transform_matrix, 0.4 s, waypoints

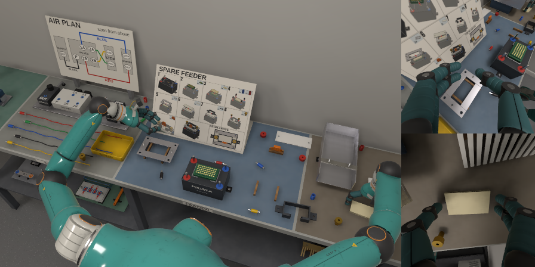R 540 -525 884, 0 0 -100, -10 -100 0, 98, tips 0 -58 146, 12 57 147, -12 58 147. L 548 287 1042, 44 -62 -65, -81 -59 0, 26, tips 0 22 145, 12 -21 147, -12 -21 147. Base. Camera -217 -205 2054, 59 24 -77, 34 -94 -3
right matrix: 0.995 -0.098 -0.001 0.540 -0.098 -0.995 -0.002 -0.525 -0.001 0.002 -1.000 0.884; gripper: 0.098; thumb: 0.000 -0.058 0.146; index: 0.012 0.057 0.147; middle: -0.012 0.058 0.147
left matrix: 0.383 -0.810 0.443 0.548 -0.526 -0.586 -0.617 0.287 0.759 0.003 -0.651 1.042; gripper: 0.026; thumb: 0.000 0.022 0.145; index: 0.012 -0.021 0.147; middle: -0.012 -0.021 0.147
base: 0.000 0.000 0.000

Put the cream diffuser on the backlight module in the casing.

right matrix: 0.995 -0.098 0.001 0.539 -0.098 -0.995 -0.003 -0.525 0.001 0.003 -1.000 0.873; gripper: 0.090; thumb: 0.000 -0.052 0.146; index: 0.012 0.051 0.147; middle: -0.012 0.053 0.147
left matrix: 0.383 -0.810 0.444 0.548 -0.526 -0.586 -0.617 0.287 0.760 0.003 -0.650 1.043; index: 0.012 -0.021 0.146; middle: -0.012 -0.021 0.146
